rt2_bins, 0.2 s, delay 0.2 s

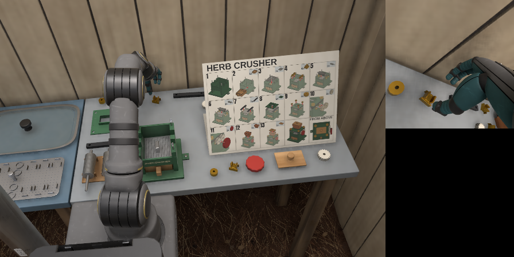R 630 -40 74, 0 0 -100, 93 -38 0, 47, tips 12 10 104, 18 69 105, 4 69 105. Base. Camera -371 -164 956, 66 0 -75, -6 -100 -5

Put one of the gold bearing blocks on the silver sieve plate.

0 127 128 118 128 128 128 126 128 133 128 128 124 128 128 125 128 128 128 128
